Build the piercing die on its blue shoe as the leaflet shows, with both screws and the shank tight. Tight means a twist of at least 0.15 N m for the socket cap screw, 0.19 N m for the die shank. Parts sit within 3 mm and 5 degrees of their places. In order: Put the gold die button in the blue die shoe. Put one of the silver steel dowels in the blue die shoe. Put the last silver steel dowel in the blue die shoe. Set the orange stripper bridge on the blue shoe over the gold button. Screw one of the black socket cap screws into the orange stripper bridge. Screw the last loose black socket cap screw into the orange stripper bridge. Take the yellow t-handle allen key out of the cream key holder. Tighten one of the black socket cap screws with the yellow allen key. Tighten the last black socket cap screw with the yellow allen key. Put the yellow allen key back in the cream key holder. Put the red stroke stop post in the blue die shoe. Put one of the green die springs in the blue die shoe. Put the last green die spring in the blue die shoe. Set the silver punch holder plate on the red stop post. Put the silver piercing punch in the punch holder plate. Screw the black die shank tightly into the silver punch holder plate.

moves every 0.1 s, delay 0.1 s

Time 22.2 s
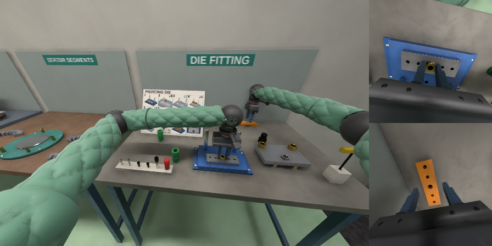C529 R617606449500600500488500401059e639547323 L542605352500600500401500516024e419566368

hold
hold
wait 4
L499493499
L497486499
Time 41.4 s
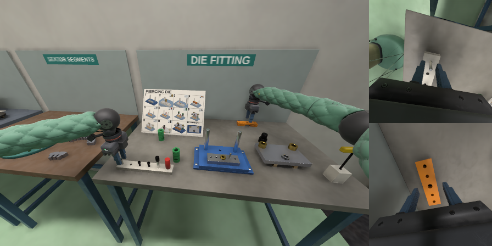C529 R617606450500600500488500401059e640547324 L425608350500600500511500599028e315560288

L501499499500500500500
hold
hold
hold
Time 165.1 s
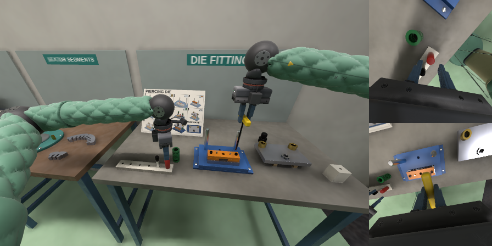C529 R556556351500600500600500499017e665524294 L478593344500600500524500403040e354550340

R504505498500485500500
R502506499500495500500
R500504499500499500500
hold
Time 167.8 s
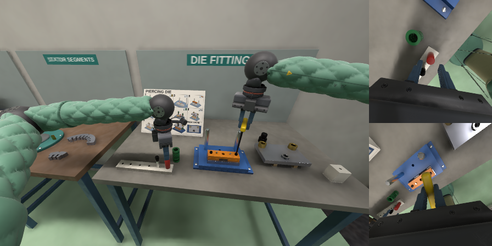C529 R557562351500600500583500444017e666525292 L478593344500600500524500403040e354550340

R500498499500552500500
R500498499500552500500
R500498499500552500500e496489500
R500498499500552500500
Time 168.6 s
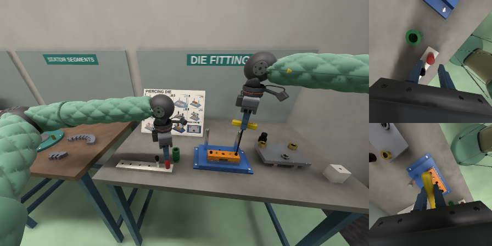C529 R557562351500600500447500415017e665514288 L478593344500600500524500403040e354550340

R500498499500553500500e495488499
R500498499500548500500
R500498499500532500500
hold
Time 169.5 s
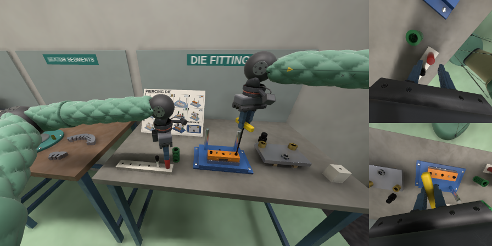C529 R557562351500600500404500471017e665509286 L478593344500600500524500403040e354550340

R499498499500498500500
hold
hold
hold
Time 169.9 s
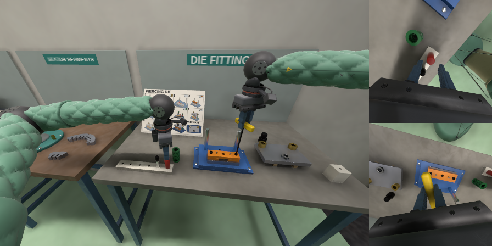C529 R557562351500600499406500467017e664509286 L478593344500600500524500403040e354550340

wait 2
R500492499 L501505499501500500500
R502487498500499500500e498496500 L501512499
R514485496500495500500e505499491 L501516499
R528487494500491500500 L500516499
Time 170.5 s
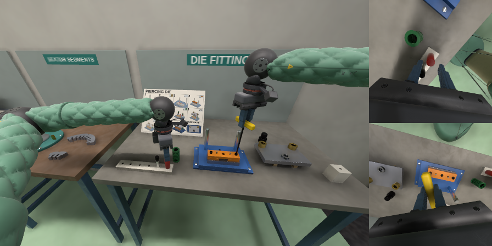C529 R557559351500600499406500466017e665508284 L479596344500600500524500403040e354552340

R543492492500487500500 L501513499
R551498491500485500500 L501507499
R554501490500484500500e526524466 L501503499
R554501490500483500500e523522465 L500500499500500500460
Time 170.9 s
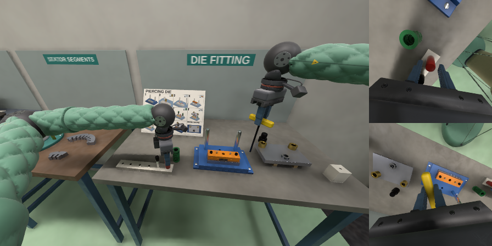C529 R576557348500600500415500448017e677516269 L479601344500600500524500403040e354555340

R553501490500483499500e521522466
R553502490500483499500e519523466
R552501490500483499500e516522468
R553501490500483499500e514521468
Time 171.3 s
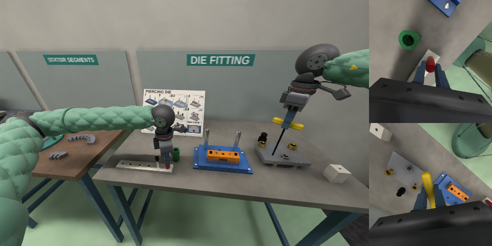C529 R596558345500600500428500431017e683523257 L479601345500600500524500403023e354555341

R553500491500484500500e512520469
R553500490500483500500e511521469
R552501490500483499500e509518471
R551501490500484499500e507516473
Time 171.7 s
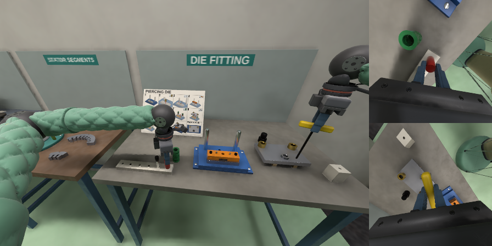C529 R619559341500600500447500415017e689533241 L479601345500600500524500403023e353555341

R551500491500484499500e506515474 L499499499
R551500491500483499500
R549500491500484499500
R544501492500486500500
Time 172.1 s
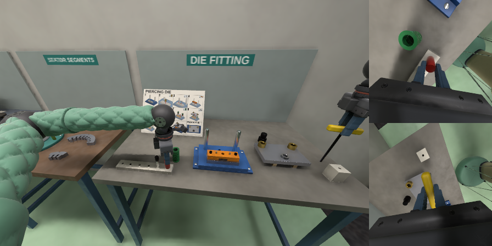C529 R641560338500600500470500405017e692540228 L479601345500600500524500403023e353555341

R535502493500488500500
R526504494500491499500
R514505497
R504506499
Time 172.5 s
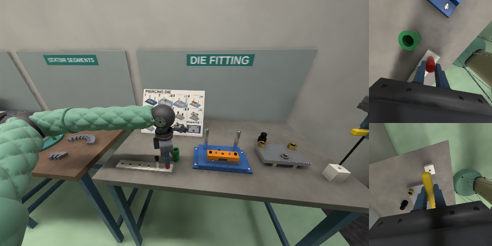C529 R658562335500600500488500401017e693546220 L478601345500600500524500403023e353555341

R498503499500499500500
hold
hold
hold
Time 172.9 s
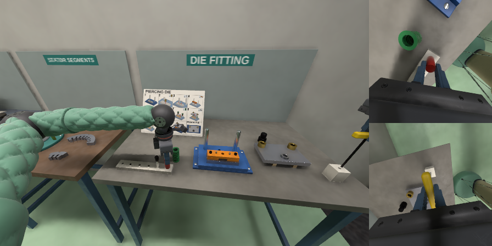C529 R658564335500600500489500401017e693546219 L478601345500600500524500403023e353555341

hold
hold
R498498500
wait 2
R498497499
hold
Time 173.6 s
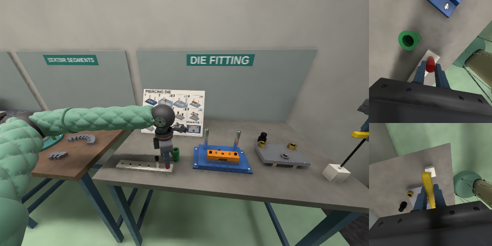C529 R658564335500600500489500401017e693546220 L478601345500600500524500403023e353555341

hold
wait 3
R499502499
R499506499500501500500
R499507499
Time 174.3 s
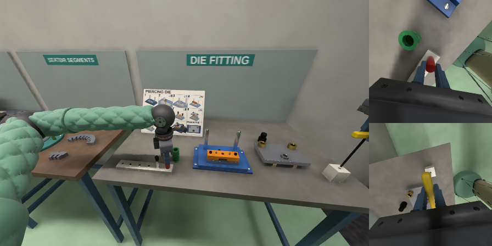C529 R658565335500600500489500401017e693546219 L478601345500600500524500403023e353555341

R499505499
R499502499
hold
hold
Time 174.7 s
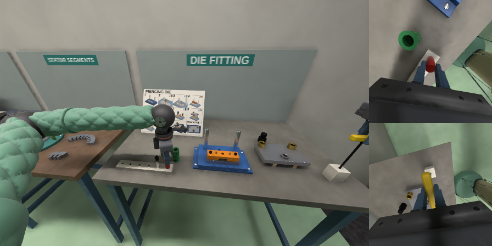C529 R658567335500600500488500401017e693547219 L478601345500600500524500403023e353555341

R499503499
R499509499
R499516499
R499521499
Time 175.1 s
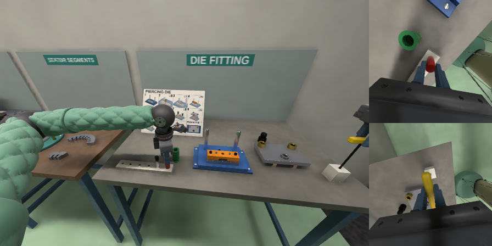C529 R658570335500600500488500401017e693547218 L478601345500600500524500403023e353555341

R498521499
R498515499
R499509499
R499505499
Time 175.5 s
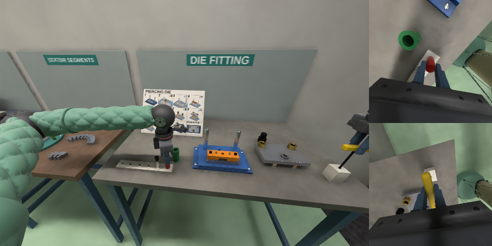C529 R658579335500600500488500401017e693549217 L478601345500600500524500403023e353555341

hold
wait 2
R499499499500500500521
hold
hold
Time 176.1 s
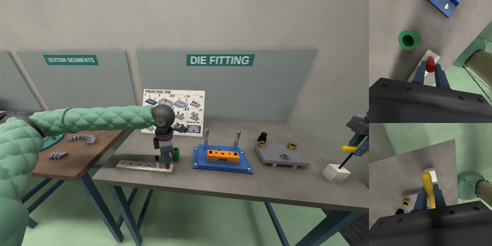C529 R658580335500600500488500401017e694550216 L478601345500600500524500403023e353555341

hold
hold
hold
hold
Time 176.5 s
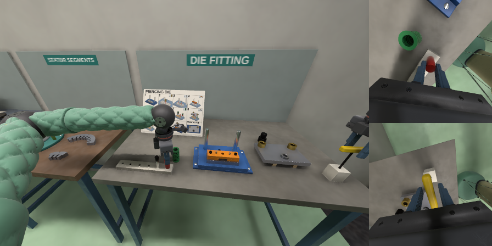C529 R658580335500600500488500401038e694550216 L478601345500600500524500403023e353555341

hold
R499491500 L498493500
R499483500 L500486500
R498470500501502499500e499490510 L509477502
R497462501500507499517e499485513 L521471504
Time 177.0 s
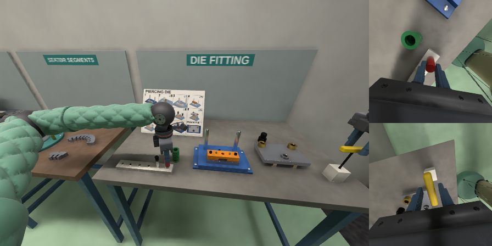C529 R658576335500600500488500401038e694549217 L479598345500600500524500403023e353554341

R494466509500523500500 L535471507
R490481517500541500500 L544476509e548485530
R488497521500550500500e497488528 L548478512
R487505522500553500500e497489526 L549477513
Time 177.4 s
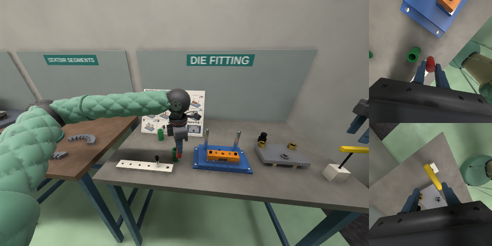C529 R655565341501600500448500414055e693544223 L495587349499600500524500403023e367547351

R487509521500553500500e497489524 L548478514
R486511520501553500500 L546480515
R486511521501554500500 L546478519
R487511520500553500500 L544480521
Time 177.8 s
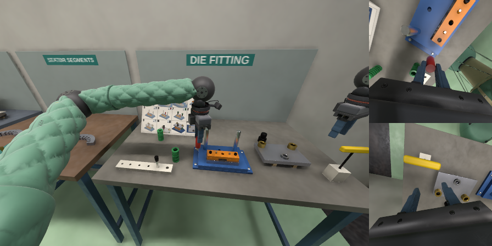C529 R650570350500600499403500476055e691540232 L515579356499600500524500403023e389541360

R487510521500553500500e495493526 L544481523
R487511522500554499500e494491527 L544483525
R487511522501554499500e494492526 L542493525
R487511521501554500500e494495525 L538507522
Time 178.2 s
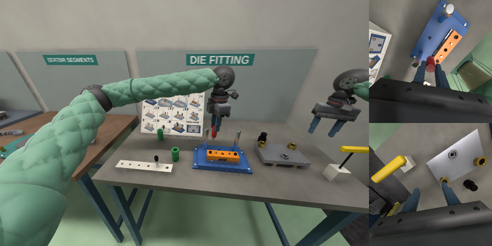C529 R645576359500600499414501552055e689537241 L534572366499600500524500403023e408537366

R487510521501553500500e493495527 L525525514
R487512521500552500500e493496526 L510538506
R487517520500549500500e493498526 L500539501
R489523516500540499500e494501522 L497531499
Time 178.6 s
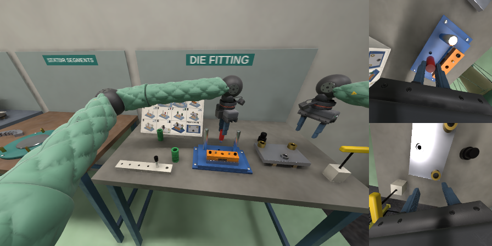C529 R639583369499600500483500599055e686535252 L544586371500600500524500403023e418543368

R494526508500524499500 L498519499
R498527502501510500500 L500512498
R500520499 L500504498
R499511498
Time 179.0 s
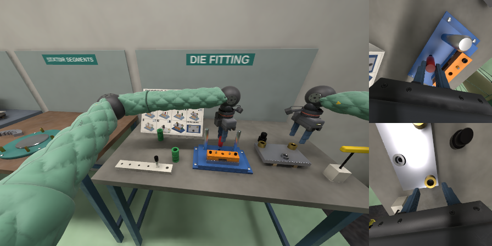C529 R638593372500600500505500600055e686536254 L544592371500600500524500403023e418547368

R498504499
hold
hold
hold
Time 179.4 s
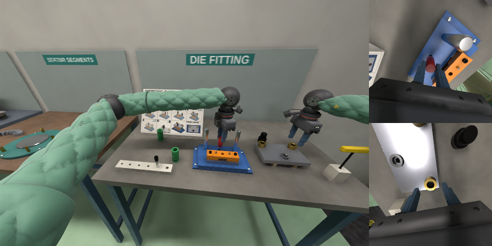C529 R638596372500600500505500600055e686538254 L544592371500600500524500403023e418547368

hold
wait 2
R499497499
hold
hold
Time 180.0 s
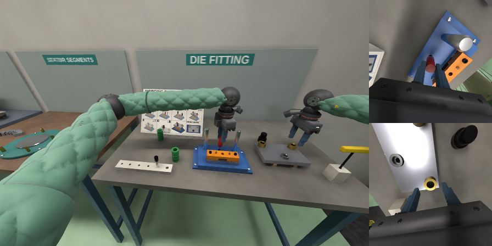C529 R638595372500600500505500600055e686538254 L544592371500600500524500403023e418547369

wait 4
L499502499
L498505499
L498507499
R499498499 L499505499
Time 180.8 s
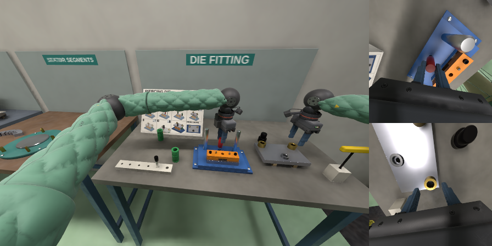C529 R638595372500600500505500600055e686538254 L543594371500600500524500403023e418549369

L499502499
hold
hold
hold
